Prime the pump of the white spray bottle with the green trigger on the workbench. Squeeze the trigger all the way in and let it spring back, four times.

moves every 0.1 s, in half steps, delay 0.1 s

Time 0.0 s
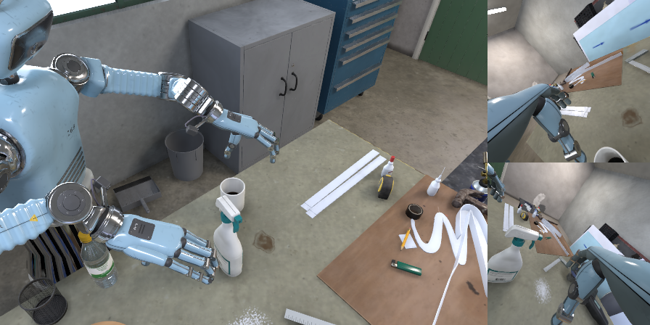C544 R473658344500600500600500493108t516523626i525655627m507655627r489656622l472656603e376604298 L511670439500600500400500507108t516477626i525345627m506345627r489344622l472344603e445655506

hold
Rt507504501i500504499m500501500
Rt536527500i501518492m500513499r500505499
Rt559558483i502532480m499537490r498520493l496505495
Rt553582457i503538468m498545482r495533484l491510489
Rt514586439i503530469m498544468r493537476l486517478
Rt484562450i502516480m499525476r494528475l487516477
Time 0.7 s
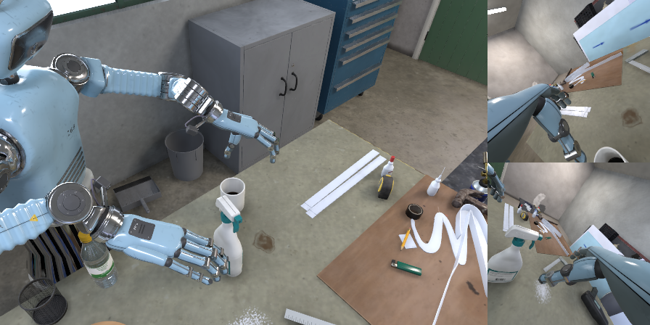C544 R473658344500600500600500493096t577577611i527688608m506691618r486677615l469659601e376604298 L511670439500600500400500507108t516477626i525345627m506345627r489344622l472344603e445655506

Rt478531475i501506491m500509488r497511487l492508488
Rt486510494i501499501m500499501r499504493
Rt493499508i502491513m500464532r500490512l499499501
Rt490492516i502478528m500392536r504433539l503471522
Rt483486519i502472531m501358484r508372515l515416520
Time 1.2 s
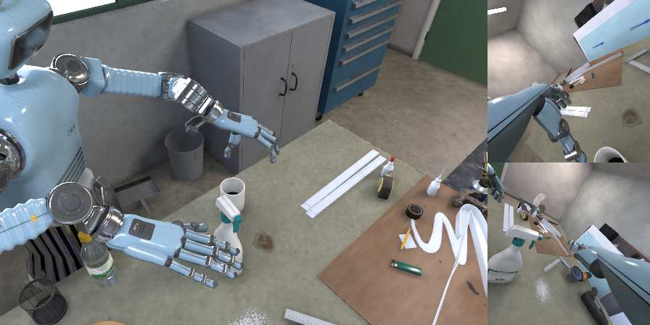C544 R473658344500600500600500493050t561637565i530701592m505706607r481701595l457669588e376604298 L510670439500600500400500507108t516477626i525345627m506345627r489344622l472344603e445655506

Rt477487514i502478521m501393440r509375458l521394479
Rt483491506i501487510m501458440r504428432l514425447
Rt492495503i500491506l509473455
Rt497496503m500500492r500499486
Rt498497503r500500497l501500497
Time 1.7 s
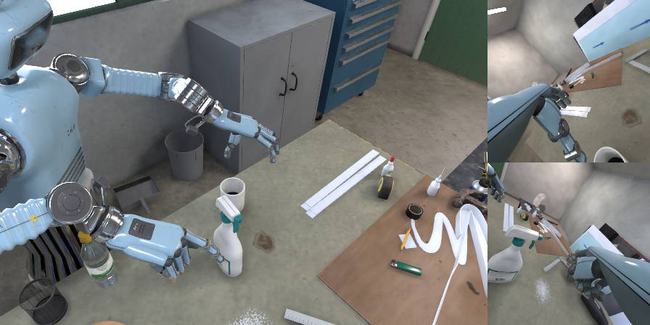C544 R473658344500600500600500493000t536622584i532670624m506562572r490558566l478558564e376604298 L510670439500600500400500507108t516477626i525345627m506345627r489344622l472344603e445655506

Rt498498501r500501498l501500497
Re501514496
Rr500500499l501500497e503528492
Re505534491
Rl500500498e506544489
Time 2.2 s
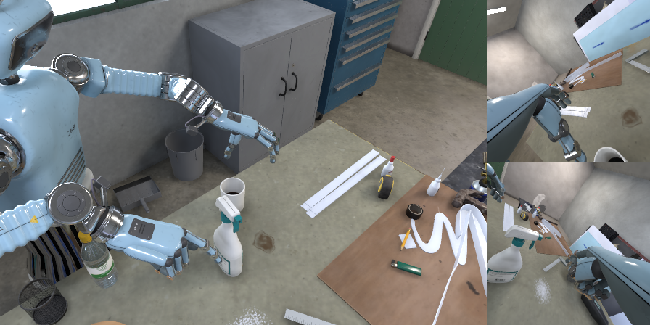C544 R473658344500600500600500493000t534619586i532667627m506563569r491558562l479557559e376607298 L511671439500600500400500507108t516477626i525345627m506345627r489344622l472344603e445655506

Rl500500498e509556489
R500500500502500501500e509556492 L498498499500502500500t500493500i500507500m500507500r500507500l500504503
R506502502510502503500e508536496 L494494488498508496500t500491502i500512500m500512500r500512500l500509503
R513504503519502508500 L489488479496514492500t500489501i500512500m500512500r500512500l500510502
R520506503528502509500 L485480470495518491500t500490500i500512500m500512500r500512500l500512500
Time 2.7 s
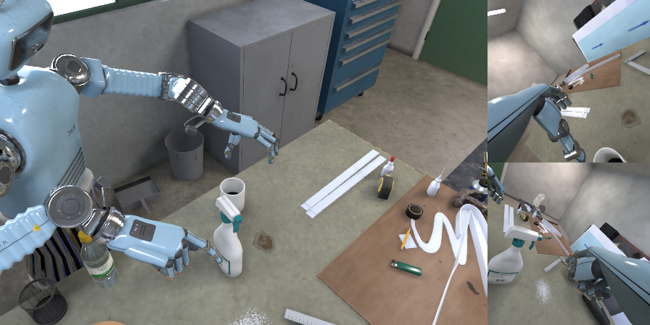C544 R473658344499600503600501493000t534619586i532667627m506563569r491558562l478557557e378619295 L510670438501600499400501510103t516472627i525352627m506352627r489351622l472349607e445655506

R522508504533504510500 L483478464493522489500t500488500i500512500m500512500r500512500l500511499
R525510504534506511500 L482478461494524488500t500492500i500512500m500512500r500512500l500511499
R525510504534504511500 L481478462494524488500i500512500m500512500r500512500l500511499
R525510504534504511500 L481478462493524489500t500495498i500505500m500505500r500505500l500505500
R525510504535506510500 L481478462493524489500t500492500i500505500m500505500r500505500l500504500
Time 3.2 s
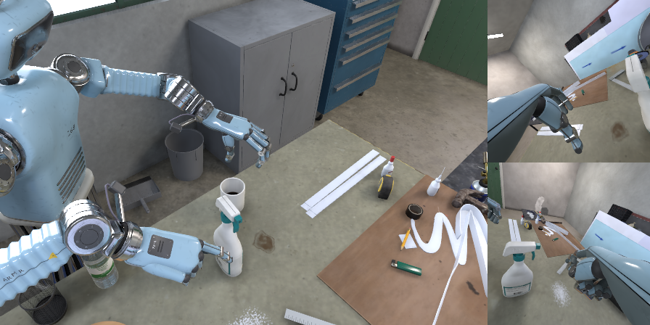C544 R479661347489594533599514492000t534619586i532667627m506563569r491558562l478557557e382625295 L506664428511599493405512529071t516458628i525371627m506371627r489371622l472369606e443656508

R525510504535506510500 L483478464493524489500t500492500i500501500m500501500
R523512503534504511500 L483476464493526489500t500497500i500505500m500503500
R523512503533504510500 L483476464493526487500t500495500i500501500
R523512506533504510500 L483478464493524487500i500502500
R522512507534504511500 L481480462493524489500t500490500i500505500m500503500
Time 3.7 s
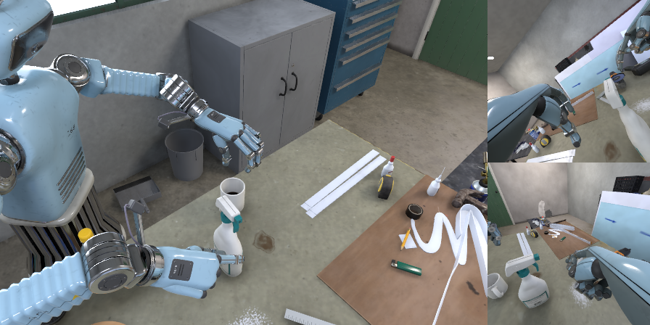C544 R485663349482576562596527495000t534619586i532667627m506563569r491558562l478557557e388636297 L501658417519597484417525550057t516450628i525377627m506376627r489375622l472373606e442657509

R522512507534506511500 L482482461493524489500t500498500i500501500m500501500
R522514507534506511500 L484482462493524489500i500498500m500499500
R521514509534504511500 L483482464493524489500
R520514510534504511500 L483482464491524488500t500501500
R519514512534506511500 L483484464491524488500
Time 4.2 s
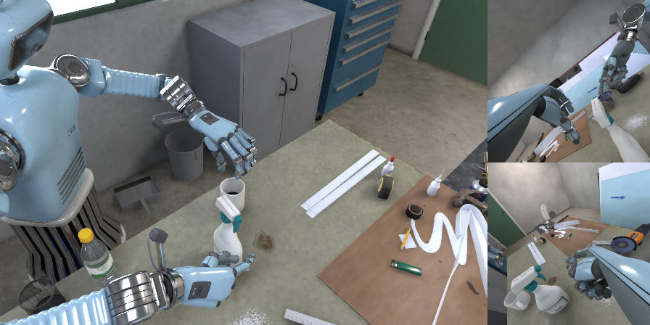C544 R492665352478549584592538502000t534619586i532667627m506563569r491558562l478557557e394648301 L497653406524593473433536565053t516446628i525377627m506376627r489375622l472373606e442658508

R517514514533506510500 L484488465493522489500
R515512514528504509500 L486490469495520491500
R511510511522502507500 L490492477495516493500
R505506509515502504500 L492494484497512495500
R502504504508502503500 L495496491
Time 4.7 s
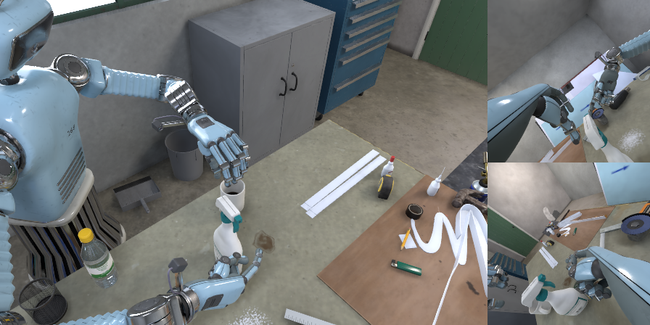C544 R496667356478521595589545511000t534619586i532667627m506563569r491558562l478557557e398658306 L493649397526589463451545574053t516446628i525377627m506376627r489375622l472373606e443658507

hold
hold
R499498502
L498512496
L495528486
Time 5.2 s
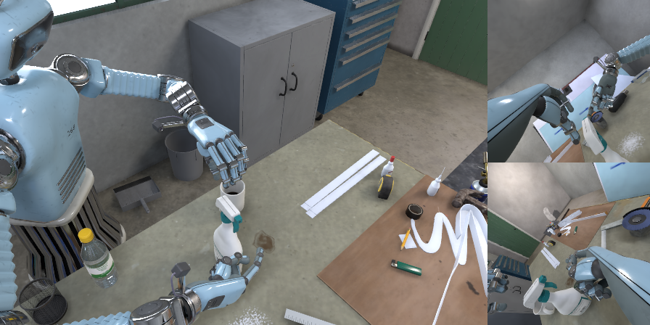C544 R496668356478518596588545512000t534619586i532667627m506563569r491558562l478557557e398659306 L492649395526588461454547575053t516446628i525377627m506376627r489375622l472373606e443657507

L497542485
R500500500 L501550488
L502548494
L502542497
L501534498
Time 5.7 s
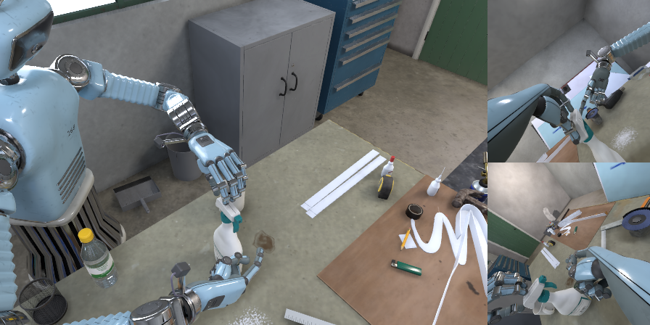C544 R497668356478518596588545512000t534619586i532667627m506563569r491558562l478557557e398659306 L492661392526588461454547575053t516446628i525377627m506376627r489375622l472373606e440665505

L500530500
L501532498
Lm500503501
L503528500i500504501m500505501
L503526500506500505500i500505502m500506502
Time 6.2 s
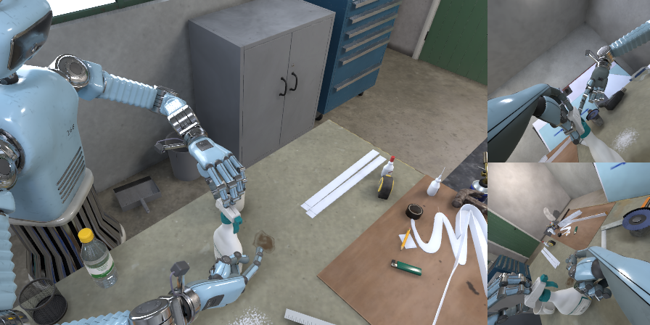C544 R496668357478518596588545512000t534619586i532667627m506563569r491558562l478557557e398659306 L492663392528587459455550574057t516446628i525373626m506372626r489375622l472373606e437668505

Li500506502m500507502
Li500507502m500507502
R490502510 L503530500m500508502
R475504526 L503534500i500507501
R466506537 L503538500i500507501m500508502
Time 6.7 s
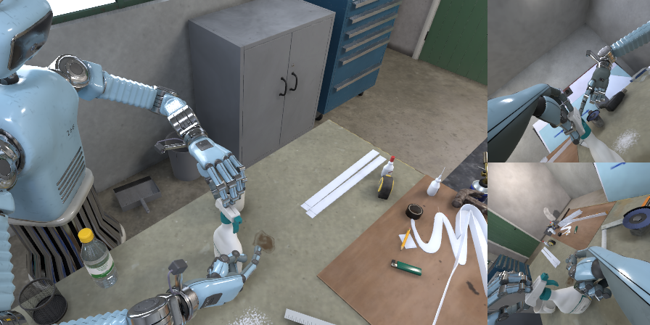C544 R494668358478518596588545512000t534619586i532667627m506563569r491558562l478557557e397659306 L492662392529586457456551573056t516446628i525374627m506374627r489375622l472373606e437668505

R467508545 L504542498
R473508545 L504544498i500508501m500509501
R476506540501498498500
R479502534 L504546498
R482500529500500500500 Li500509501m500510502
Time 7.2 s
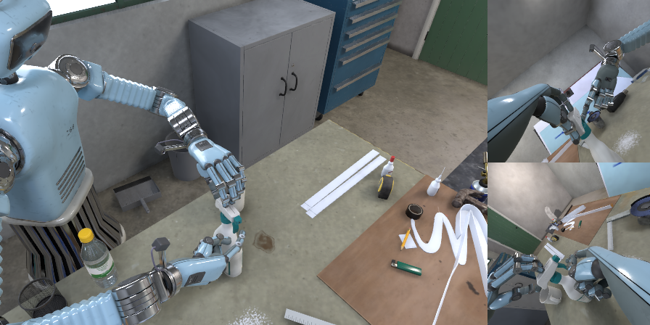C544 R486669370478518596589545512000t534619586i532667627m506563569r491558562l478557557e390661305 L492663392530585456456553573055t516446628i525374627m506374627r489375622l472373606e436669505

R482502526
R479502530
R477500530 L505548497i500508502
R477498530 Li500508502
R483498525i500492506 Li500508502
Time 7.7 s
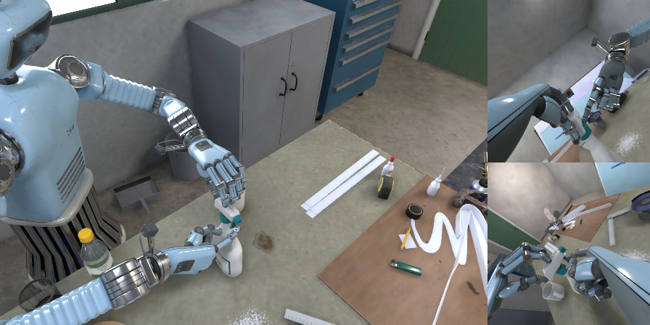C544 R481669376481519596589544509000t534619586i532677620m506563569r491558562l478557557e386660304 L492662392530585456456553572053t516446628i525376627m506376626r489375622l472373606e436670505

R489500517i501489508
R493502515i500485511
Ri500482512 Lm501508503
Ri500480513 Lm501507503
R511502496i500478514 Lm500507504
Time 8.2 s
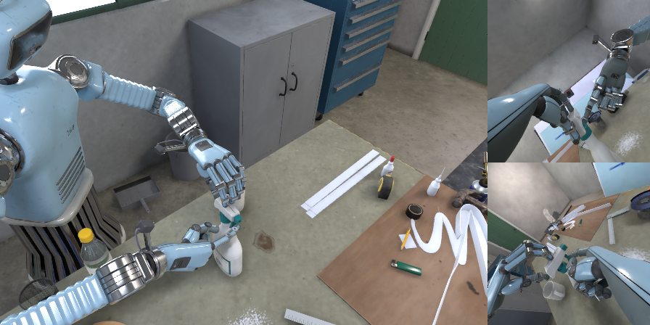C544 R480669377482519597589544508000t534619586i533680617m506563569r491558562l478557557e384659303 L492662392530584456456553572053t516446628i525376627m507377626r489375622l472373606e436670505

R533502467i500477515 L506550499
R544504453i499478514 L507550498
R545504456i498479512
R533504470i498484507
R518504486i499502499 L504548498
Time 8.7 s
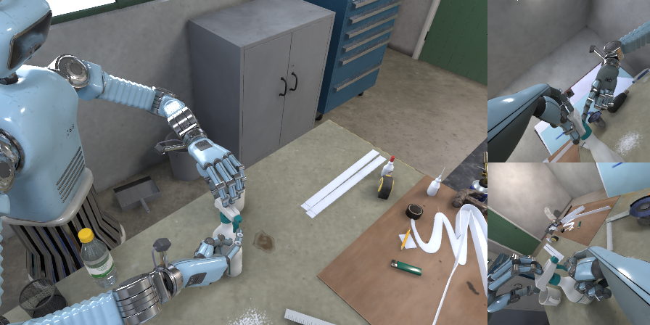C544 R488670368479518596589545511000t534619586i532654634m506563569r491558562l478557557e391661305 L492662392530584456456554572054t516446628i525375628m507375627r489375622l472373606e436670505

R499502507i500512494 L504548498
R482502529i500514493 L505548497
R471502541i501509495 Li499510501m500509502
R465500541 Li499510500
R464498540i500499501
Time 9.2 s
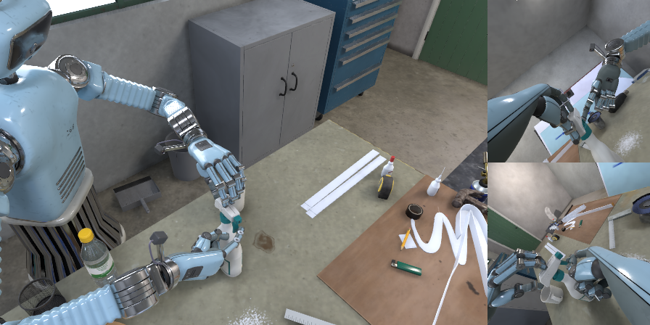C544 R484670373479519596589544511000t534619586i532671624m506563569r491558562l478557557e389661305 L492662392530584456456553572054t516446628i525376628m507376627r489375622l472373606e436670505

R464496536
R473496527i499490507
R485498519 L507550501
Ri499479515
Ri499476516 L509550502m500506503
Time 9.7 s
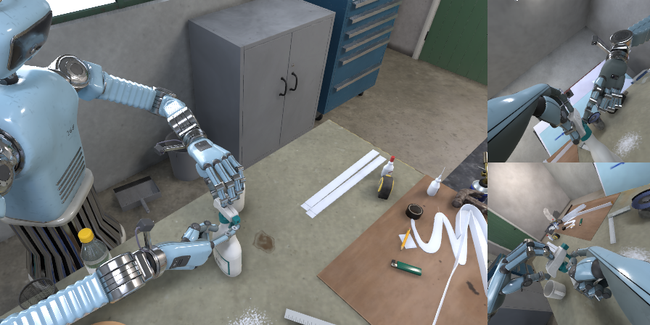C544 R479669378482519596589545508000t534619586i532683615m506563569r491558562l478557557e384659303 L492662391530584456457553573052t516446628i525377627m507377627r489375622l472373606e436670505

Ri499474517 Li499507501
R508502493i499472518
R532502462i499474517 Lm500505504
R548502449i499474515 Li499507502
R546502455i499478511 Li500507502
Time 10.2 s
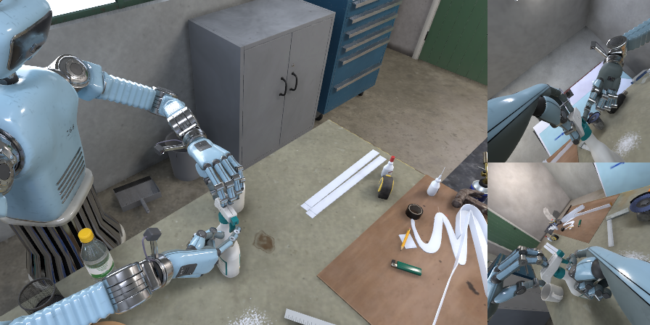C544 R484669372480519596589545510000t534619586i533668627m506563569r491558562l478557557e387660304 L491662392530585455457553573053t516446628i525377627m507376627r489375622l472373606e436669505

R532504469 Lm500507502
R517504485i499497501
R499504507i500511495
R485502529i500514494 Li499508501m499509501
R474502540i501513494
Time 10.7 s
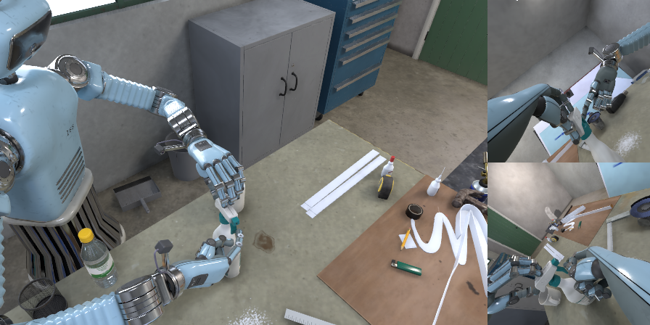C544 R487670369478518596589544512000t534619586i531657632m506563569r491558562l478557557e391661305 L492662392530585455457553573055t516446628i525375628m507374628r489375622l472373606e436669505

R465500541 Li499508501m499509501
R463500537i500502499 L510550500
R464498536i499497502 L509550502
R473498527i499495504
Ri498488509
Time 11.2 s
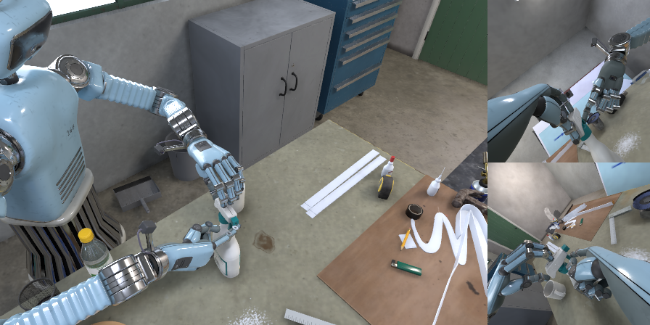C544 R479669378481519596589544509000t534619586i533682616m506563569r491558562l478557557e385660303 L491662391529584455457554573053t516446628i525377627m506376627r489375622l472373606e436669505

Ri498480514 L512550501i500506502
Ri498477516
Ri498476516
Ri498477515
R509500492i498475516
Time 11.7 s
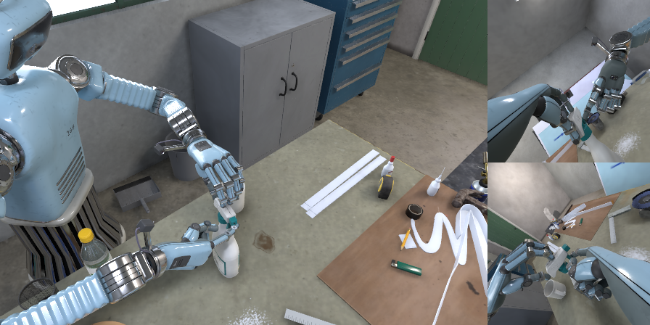C544 R479669378481519596589544509000t534619586i533680617m506563569r491558562l478557557e384660303 L491662391529584455457554573053t516446628i525377627m507376627r489375622l472373606e436669505

R534502460i498473517 Li499506502
R545504446i497474515 Li499506502
R541506451i497478511
R530506465i497487506
R516504482i499497501 L512550501m500509501
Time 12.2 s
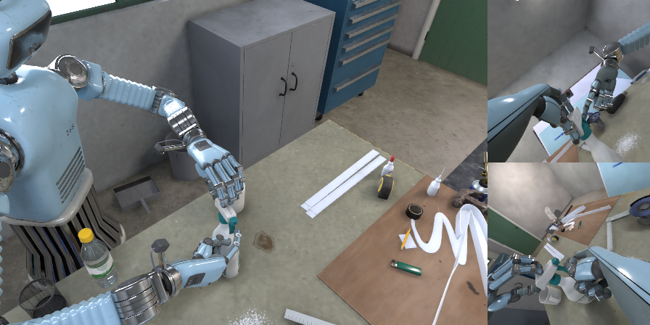C544 R487670368478518596589544512000t534619586i530651634m506563569r491558562l478557557e390661305 L491662392529584455457553573054t516446628i525375627m506375628r489375622l472373606e436669505

R499502507i501511495 L510550500
R484502530i502514494 Lm500509500
R473502545i502513494 L509550502m500510500
R467500545
R468500538i500502499
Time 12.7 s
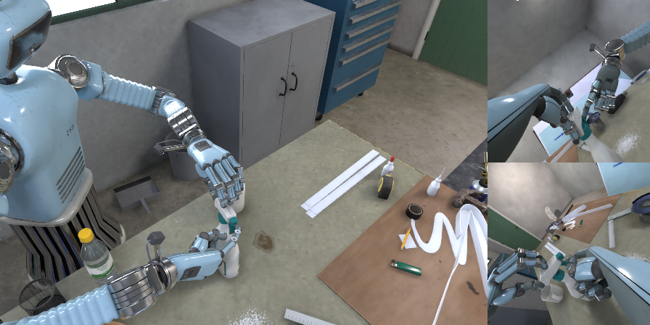C544 R483669373479518596589544511000t534619586i533669626m506563569r491558562l478557557e388661305 L491662391529584455457554573054t516446628i525376627m506375627r489375622l472373606e436669505

R469498534
R476498527i499495504 L512550501
R486500517i499492506
Ri499487510 L512548501
Ri499483512 L510548503
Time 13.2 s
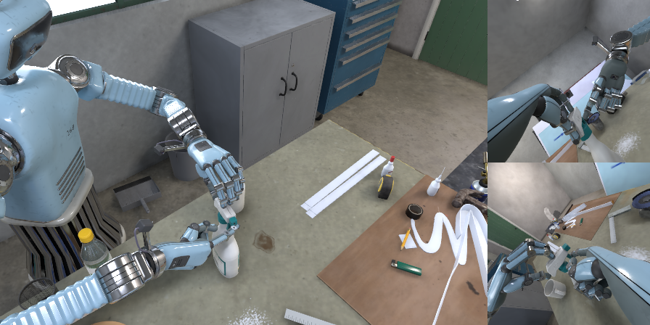C544 R478669378481519596589544509000t534619586i533684614m506563569r491558562l478557557e384660303 L491662391529584455457553573053t516446628i525376627m507376626r489375622l472373606e436669505

Ri498480514
R494500511i498478515
Ri498477515 Lm499508502
Ri498475516 Lt500501500i500506502m499507502r500499500l500499500
R510500487i498473517 L512550504t500513500i500493503m499495503r500487500l500487500
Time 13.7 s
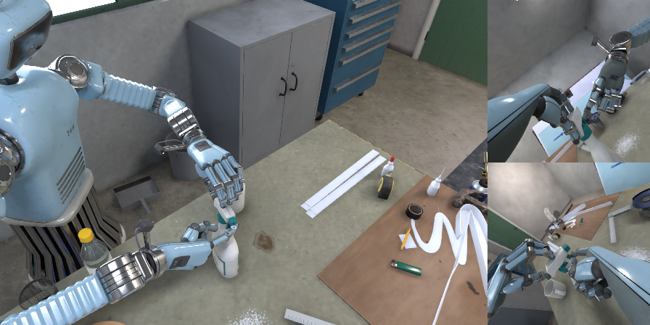C544 R479669378481519596589545509000t534619586i533679617m506563569r491558562l478557557e384660303 L491662391529585455457553573053t516446628i525376627m507376627r489375622l472373606e436669505

R539500454i498474516 L511552506t500522500i499477503m499488504r500477500l500476500
R552500439i498477513 L511548506t500527499i499469501m499472503r500474500l500475496
R551500438i497480509 L508528503t500520498i498481499m500475499l499483493
R541498441i498486506 L502512504t500512498i497493500m501486498r500491499l500497498
R533500445i499491504 L498502503i497501502m501491496l500501501
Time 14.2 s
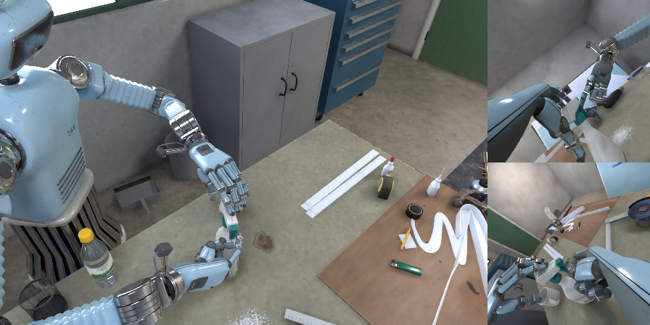C544 R489669365478518596589545512000t534619586i530649635m506563569r491558562l478557557e391660305 L492668393527587459455549574108t516474627i525337625m505349630r489347623l471342601e435670506

R523494447i501510496 L499486502i498503502m501493496
R515484448i502520491 L500464500i499507503m501494497r500499500
R507474449i502517492 L498444503i500506501m501499499
R500470454i501511494 L494432508i501505500m500502501
R494464462 L493432512m500503501
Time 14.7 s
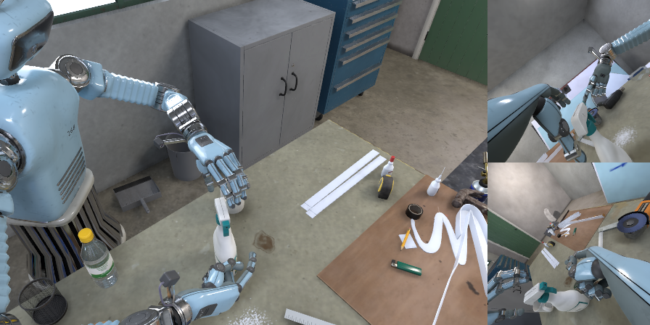C544 R493665350478518596589545512000t534619586i531663629m506563569r491558562l478557557e395658305 L491659393526588461454547575108t516477626i523342628m507342626r489344622l472344603e439665506

R489460466 L492440514i501502500
R485462470e490472487 L492450514i501501500
R484468475 L492462514
R486476482 L491474511
R490482490 L493484509
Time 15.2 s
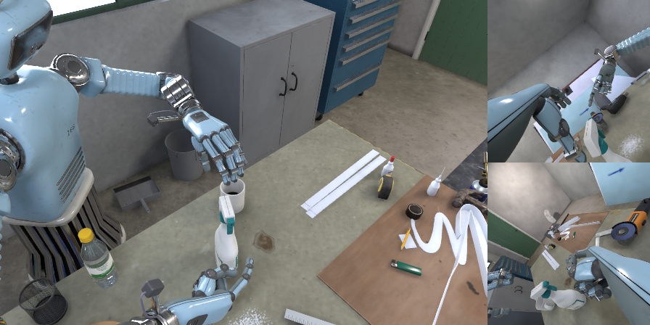C544 R490655342478518596589545512000t534619586i532666627m506563569r491558562l478557557e393651302 L489645397526588461454547575108t516477626i525345628m507344627r489344622l472344603e443656508

R495490496 L497492508
hold
L500500500
hold
hold
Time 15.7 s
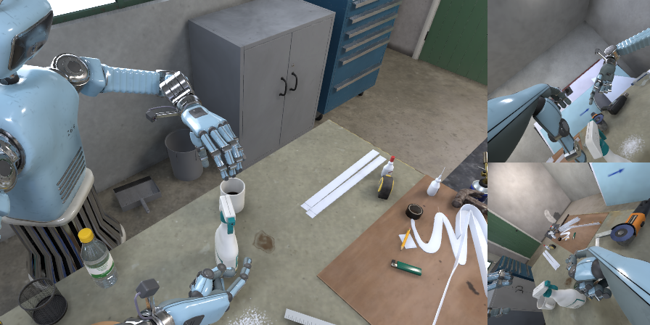C544 R489653341478518596589545512000t534619586i532666627m506563569r491558562l478557557e393650301 L489643398526588461454547575108t516477626i525345628m507344627r489344622l472344603e442655510

hold
hold
hold
hold
hold
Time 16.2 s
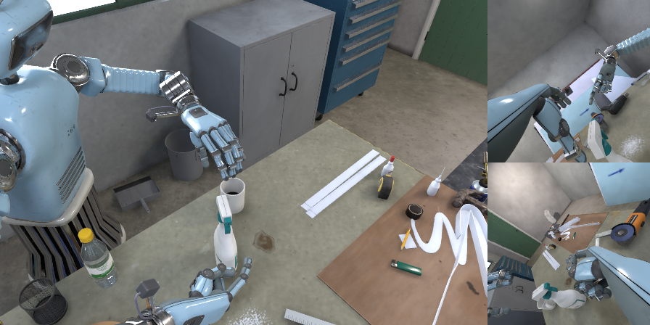C544 R489653341478518596589545512000t534619586i532666627m506563569r491558562l478557557e393650301 L489643398526588461454547575108t516477626i525345628m507344627r489344622l472344603e443655510

hold
hold
hold
hold
hold
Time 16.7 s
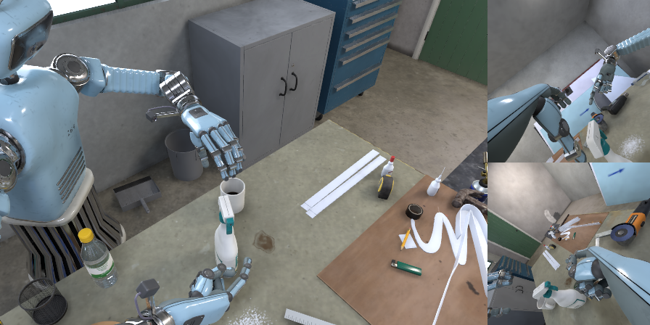C544 R489653341478518596589545512000t534619586i532666627m506563569r491558562l478557557e393650301 L489643398526588461454547575108t516477626i525345628m507344627r489344622l472344603e442655510

hold
hold
hold
hold
hold
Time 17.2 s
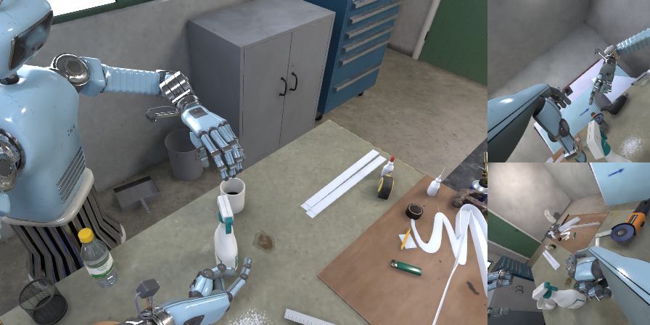C544 R489653341478518596589545512000t534619586i532666627m506563569r491558562l478557557e393650301 L489643398526588461454547575108t516477626i525345628m507344627r489344622l472344603e443655510

hold
hold
hold
hold
hold
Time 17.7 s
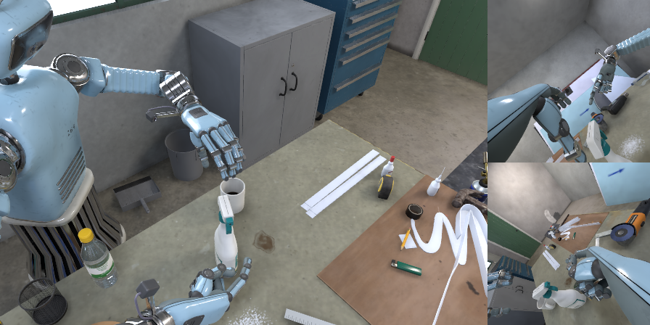C544 R489653341478518596589545512000t534619586i532666627m506563569r491558562l478557557e393650301 L489643398526588461454547575108t516477626i525345628m507344627r489344622l472344603e443655510

hold
hold
hold
hold
hold
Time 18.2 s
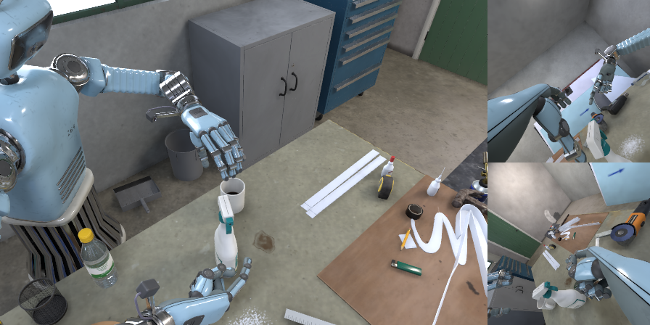C544 R489653341478518596589545512000t534619586i532666627m506563569r491558562l478557557e393650301 L489643398526588461454547575108t516477626i525345628m507344627r489344622l472344603e443655510

done
